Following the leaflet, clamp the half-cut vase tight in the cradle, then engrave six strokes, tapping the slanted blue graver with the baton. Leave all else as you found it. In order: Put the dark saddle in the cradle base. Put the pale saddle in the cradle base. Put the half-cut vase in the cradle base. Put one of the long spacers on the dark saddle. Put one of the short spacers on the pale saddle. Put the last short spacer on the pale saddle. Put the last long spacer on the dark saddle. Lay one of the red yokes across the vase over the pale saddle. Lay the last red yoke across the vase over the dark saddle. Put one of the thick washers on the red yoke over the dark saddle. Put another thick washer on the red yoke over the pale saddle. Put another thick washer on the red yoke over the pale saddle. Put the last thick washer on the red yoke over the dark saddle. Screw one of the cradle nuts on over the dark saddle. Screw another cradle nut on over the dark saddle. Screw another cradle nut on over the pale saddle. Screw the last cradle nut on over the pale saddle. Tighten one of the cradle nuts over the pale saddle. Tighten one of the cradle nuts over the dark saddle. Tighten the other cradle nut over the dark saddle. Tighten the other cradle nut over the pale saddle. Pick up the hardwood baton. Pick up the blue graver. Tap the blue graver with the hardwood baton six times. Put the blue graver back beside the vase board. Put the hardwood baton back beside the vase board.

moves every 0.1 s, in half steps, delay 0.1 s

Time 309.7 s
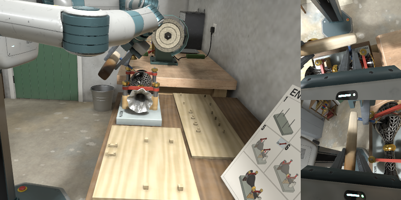C519 R466566522445567550576565497046e462523414 L474570557466594503509500600009e464510634

R358382510
R345376510
R398420502
hold
R492490498 L503502497
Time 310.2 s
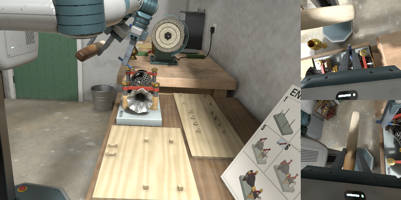C519 R444549524448570549578562493040e460510409 L472570557466594503509500600009e464510634

hold
hold
hold
hold
R496496499 L496496499
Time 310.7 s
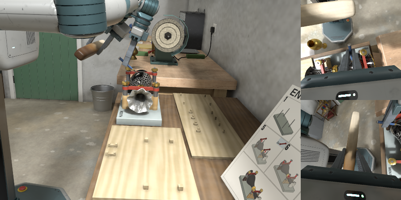C519 R445548524448570549577563493040e460510409 L473570557466594503509500600009e464510634

L496496499
hold
hold
R499496496 L498492493499500502500
R502496492 L501488485501500504500
R505498491498498499500 L506490483501500504500
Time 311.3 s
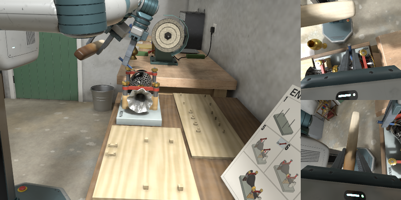C519 R445548524448570549577563493040e460510408 L473569556465593503509500600009e465510633

R506498489 L506496487501500504500
R505498491497498501500 L506502494
R504496493 L502506501
R502496494
R510506495
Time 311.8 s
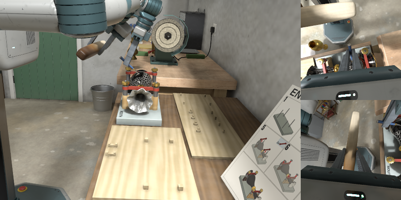C519 R446548522447570548577563493040e460509409 L474569555463593503509500600009e466511632

R564550491
R626602487e514564534
R669638484
R596580489
R475482500
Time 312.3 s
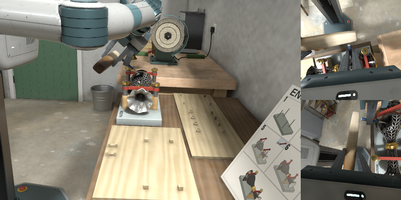C519 R467564521445568548576564496045e462522415 L475570555463593503509500600009e466511632

R368392510
R343372510
R389412504 L494496498
hold
hold
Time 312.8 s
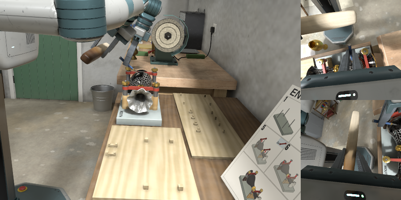C519 R447549522447570548578563493040e460510409 L473569555463593503509500600009e466511632

hold
hold
R493494502 L492490499
R494494504498498499500 L492484499
R496494505 L494482504
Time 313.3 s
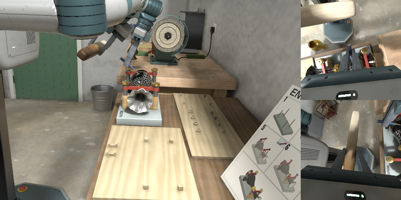C519 R446548522447570548577563493040e460510409 L474569555463593503509500600009e466510632

R498494506 L496486507501500503500
R498494506
R496492505498498499500
L498496499
hold
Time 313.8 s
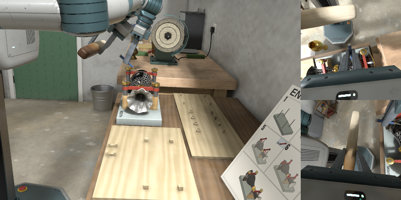C519 R446548524446571545578563493040e461508412 L473567557462592503509500600009e466510632

hold
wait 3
R499498497 L499498497
R501498498
hold
hold
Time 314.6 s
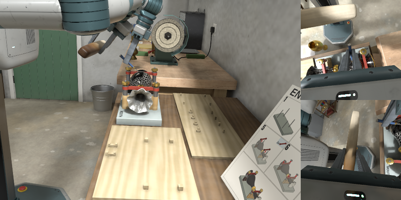C519 R447548524446571545578563493040e461508412 L474567557462592503509500600009e466510632

L498498499
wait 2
R499492496503502505500 L503494499501500511500e508496490
R504486493504502508500e499506497 L504492499502500520500
R507482492503502511500e498510493 L506496500
R509482490503502511500e500508500 L504502499501500509500
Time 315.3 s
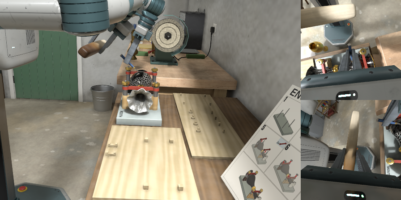C519 R447547524445569546576565493040e461509411 L475567557455589504509500600009e467510630

R507482492503502511500e499512496 L499504502
R515494492503502509500e500516500
R564546491e506542513
R620610487
R661654485
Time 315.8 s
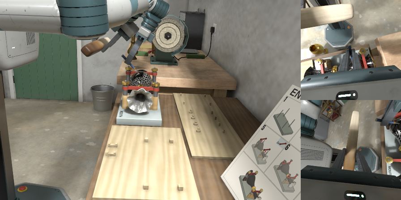C519 R454549522441565548571570494040e462515413 L475568557454589504509500600009e467511630

R599600488
R485492499 L497498497
R386390509
R349352512e485402451
R387392505e489426469
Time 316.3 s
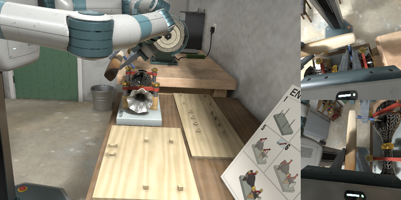C519 R456551522440564548571570495040e462515412 L475568557453588504509500600009e467510630

R443444500
hold
hold
hold
R494494498
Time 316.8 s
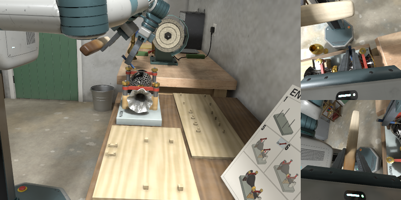C519 R450544522441564548571570493040e461510410 L475568557453588504509500600009e467510630

hold
L496496499
R496494499
hold
L496496499
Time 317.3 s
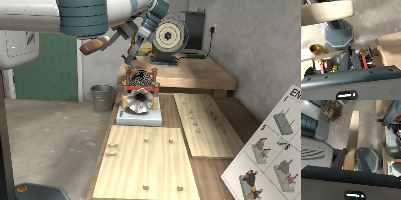C519 R449544523441565548571570493040e461510410 L475568557453588504509500600009e467510630

hold
hold
hold
R497496501 L496492501
R496494505500498500500 L493486502499500502500
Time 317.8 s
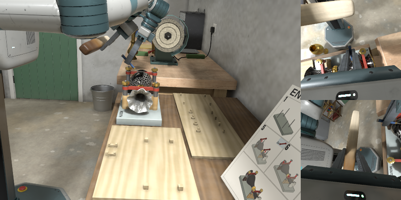C519 R449543523441565548571570493040e461510411 L475568557453588504509500600009e467510630

R497494510 L494484506
R497494510 L493488508501500503500
L496492507
R497496501500500500500
hold
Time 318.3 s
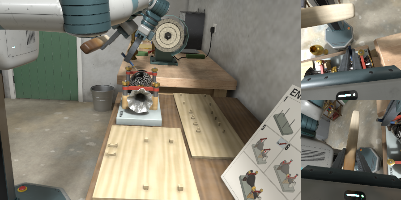C519 R449543525440565547571570494040e462510413 L474566559452588504509500600009e466509631

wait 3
R499498497 L499498497
hold
hold
R499498497
hold
hold
R496504499499500497500 L494504498499500491500
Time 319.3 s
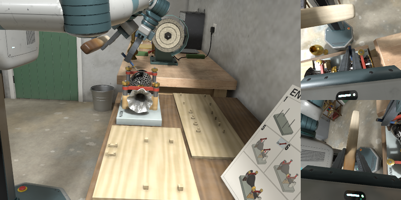C519 R449543524440565547571570494040e462510413 L474566559452588504509500600009e467509631

R494510498500500494500 L492510499497500482500
R492514499499500491500 L493514502497500482500
R492516499499500489500 L497512503
R494516498499500491500
R508522496501500492500
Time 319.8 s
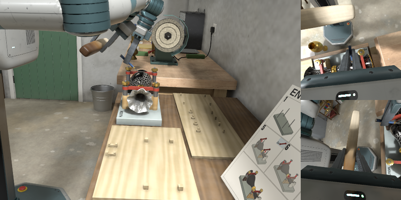C519 R448547525444569547575565493040e461509412 L474568559460592503509500600009e464510634

R559560492 L499500497
R622604487
R665638485500500500500
R605588488
R488494498e499486496
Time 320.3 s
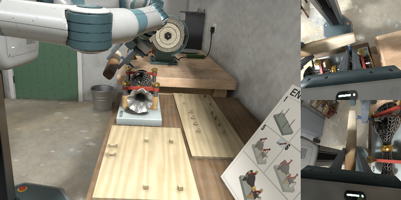C519 R470566523443568547576565497048e463522419 L475569559461592503509501600009e464510634

R384400508e488424458 Le504500495
R343368512e487404458
R382404506
R441452500
hold
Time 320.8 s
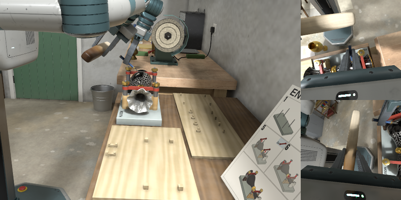C519 R448549525446570547577563493040e461509412 L473568559460592503509501600009e464511634

hold
hold
hold
hold
R496496499
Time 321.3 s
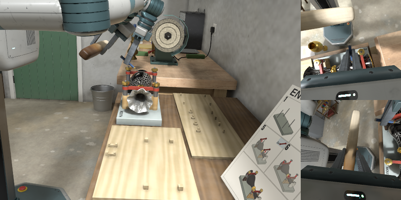C519 R448548525446570547577564493040e461509412 L474569559460592503509500600009e464511634

R497496497 L496496499
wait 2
R496496499
R496496499
L499498497
hold
R499496496 L497494495501500503500
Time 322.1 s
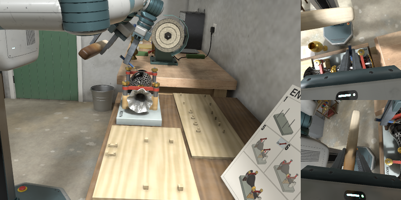C519 R448548525446570547577564493040e461509412 L474568559460592503509500600009e464511634

R500494494499498502500 L497488491503500505500
R503492490499498504500 L496486486501500509500
R503492490498498506500 L499490483502500513500
R503492490 L501494485501500511500
R503492490500500506500
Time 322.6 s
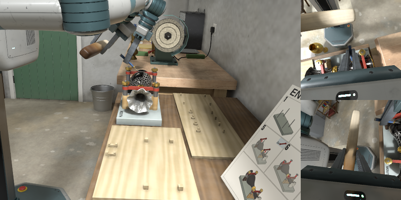C519 R449547523444569545575565493040e461509412 L474567557455589504509500600009e467511630

hold
hold
L496498499500500500500
hold
hold
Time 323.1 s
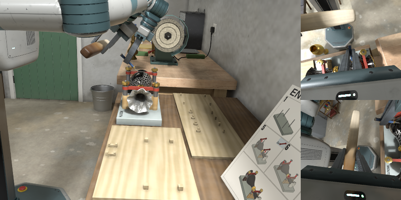C519 R449547523442568545574567493040e461509412 L474567557453588504509500600009e467511630

hold
hold
R499498497
L498498499
Le504496495
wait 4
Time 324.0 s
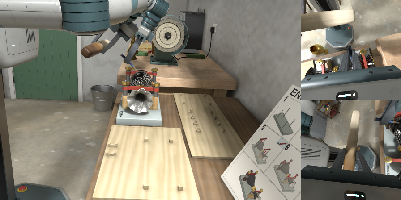C519 R449547523442568545574567493040e461509412 L474567557453588504509500600009e467510630

R499496497 L498500499
R499496497 L500504500
L499506502
R499498497 L499506502
hold
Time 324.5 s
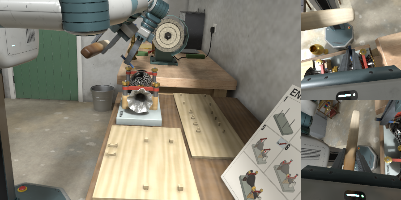C519 R450547523442568545574567493040e461509412 L474568557453588504509500600009e467511630

R508506496
R557550493
R615602489
R658642487
R609600489
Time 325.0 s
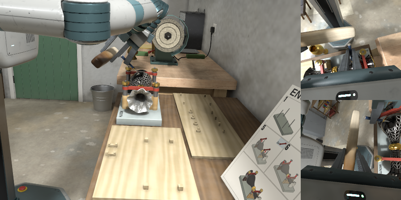C519 R465560521441567545573568496042e463518417 L475569557454589504509500600009e467511630

R501504498
R399408507e490432459
R347360511494506494500
R378390506
hold
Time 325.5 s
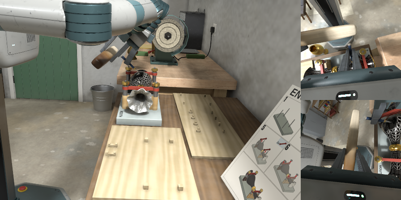C519 R452549522443569545575566494040e462510413 L474568557453588504509500600009e467511630

R480480498
hold
hold
hold
hold
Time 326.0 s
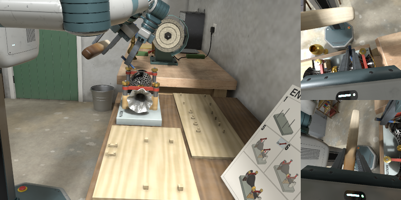C519 R450547522443569545574567493040e461509412 L474569557453588504509500600009e467511630

R496496499
R498496499
hold
R496496499 L496496499
hold
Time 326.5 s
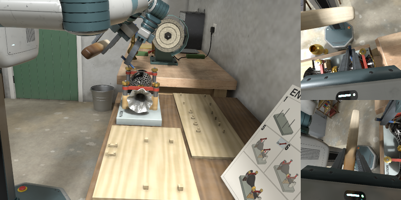C519 R450547523443569545574567493040e461509412 L474569557453588504509500600009e467511630

hold
hold
hold
R499494496501500504500 L498492493501500504500
R502494492500500506500 L496488486502500507500
R505492491500500506500 L497488482501500511500
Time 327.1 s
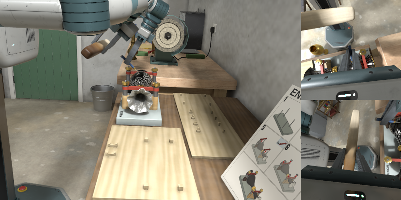C519 R450547522441568545573568493040e461509412 L474568557451587504509500600009e468511629

R508492490500500506500 L499492483500500513500
R508492490500498506500 L500494487
R505492491500498506500 L498496493501500504500
hold
hold
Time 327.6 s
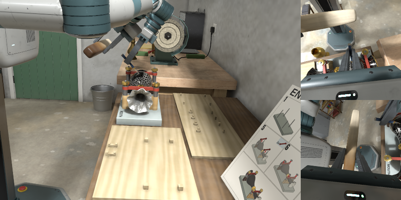C519 R452546521438565544570571494040e462510412 L475567554446584504509500600009e470511626

R497496497
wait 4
R499498497 L499500497
L501500498
hold
L498498499
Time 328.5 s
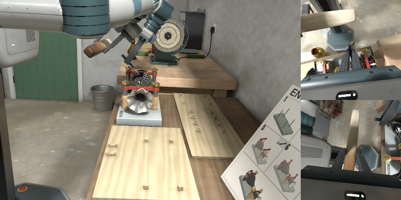C519 R452546520438565544570571494040e462510412 L475567554446584505509500600009e470512626

hold
hold
L498500499
R499498497 L499504502
L499506502
L499506502
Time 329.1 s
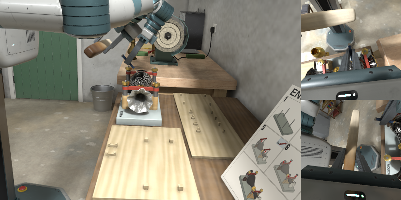C519 R452546520438565544570571494040e462510412 L475568555446584505509500600009e470512626

hold
R507506498
R555554493 L498498499
R609608489
R650650486
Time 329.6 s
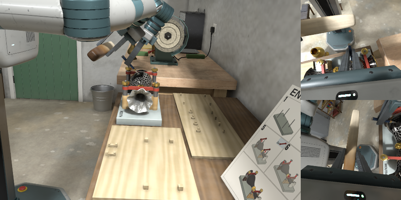C519 R460554520438565544570571494040e462515415 L475568555447585505509500600009e470512627

R602606489
R501506498e501494498
R403402506e489430450
R354354509
R383388504
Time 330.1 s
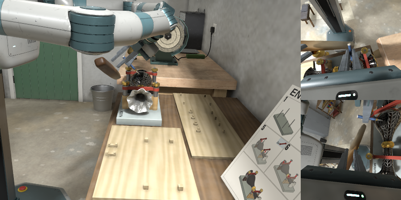C519 R456550520438565544570571495000e462515415 L475568555447584504509500600009e470513627

R437442500
hold
hold
hold
hold
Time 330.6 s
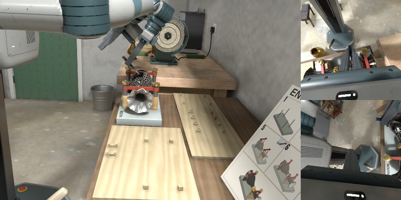C519 R453546520438565544570571494000e462510412 L475569555446584505509500600009e470513626

hold
hold
hold
hold
hold
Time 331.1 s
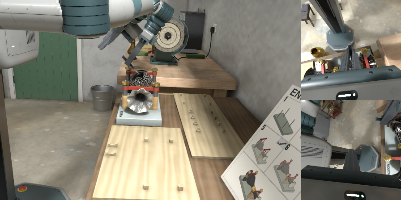C519 R452546520438565544570571494000e462510412 L475569555447584505509500600009e470513627

hold
hold
hold
hold
hold
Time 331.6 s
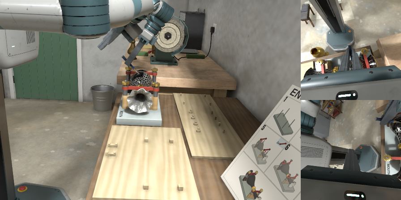C519 R452546520438565544570571494000e462510412 L475569555447584505509500600009e470513627

hold
hold
hold
hold
hold
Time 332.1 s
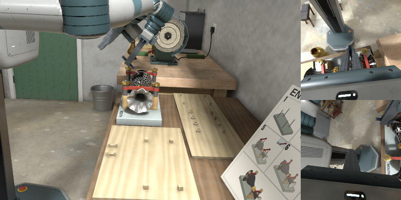C519 R452546520438565544570571494000e462510412 L475569555447584505509500600009e470513627

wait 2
L494488494
L490478491
L485466487e502462494
L481464487e502456494
L482466490
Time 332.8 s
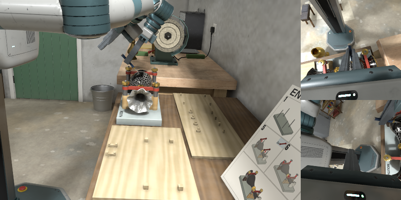C519 R452546520438565544570571494000e462511412 L473564554447585505509500600009e470508626

L484474491
L491486495
L495492496
hold
hold
